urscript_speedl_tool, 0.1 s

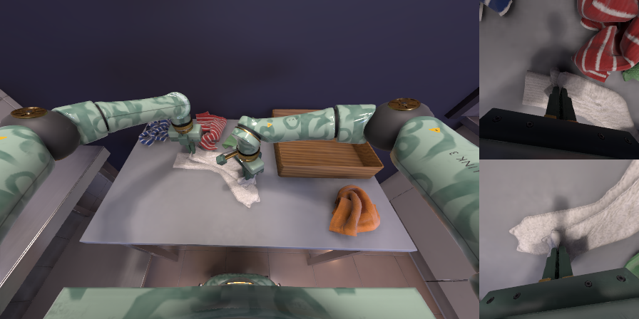R 27 497 313, 1 100 0, -56 1 83, 3. L -197 497 436, -1 100 0, 100 1 0, 3. Base. Head 0 52. Camera 1338, 0 79 62, 100 0 0

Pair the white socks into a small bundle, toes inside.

speedl(in_tool([0.049, 0.005, 0.035, 0.00, 0.00, 0.00]), a=5) # right
rq_move(253) # right
speedl(in_tool([-0.048, 0.003, 0.035, 0.00, 0.00, 0.00]), a=5) # left
rq_move(250) # left
set_base([0.000, 0.000, 0.00])
set_head([0.00, 0.00])
